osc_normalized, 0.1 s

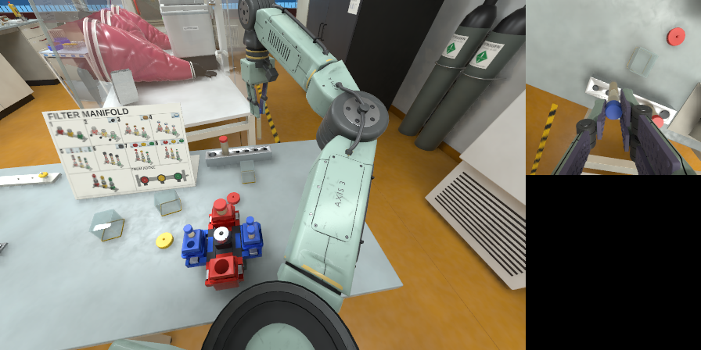R 808 147 256, 1 0 -100, -69 72 -1, 16. Base. Head 11 46. Camera 235 16 549, 68 14 -72, 20 -98 0

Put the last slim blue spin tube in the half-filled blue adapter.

[-0.142, 0.025, 0.020, -0.006, -0.004, -0.011, 1.00, 0.000, 0.000, 0.000, 0.000, 0.000]
